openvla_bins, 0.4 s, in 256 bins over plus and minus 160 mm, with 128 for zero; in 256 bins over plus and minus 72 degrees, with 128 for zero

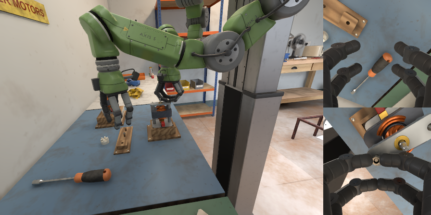R 36 -26 637, 6 93 37, -92 -10 39, 6, tips 18 -11 129, 18 10 129, -18 6 128, -18 -6 128. L -134 37 451, 6 92 38, 63 26 -73, 45, tips 18 30 146, 18 -31 147, -18 -30 146, -18 30 147. Base. Camera 1174, -6 -93 -37

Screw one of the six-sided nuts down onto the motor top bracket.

132 129 126 130 158 140 0 128 131 127 128 126 127 128 125 127 128 131 127 128 128 128 128 128 128 90 128 128 128 128 128 128 128 128 128 128 128 128 128 128 128
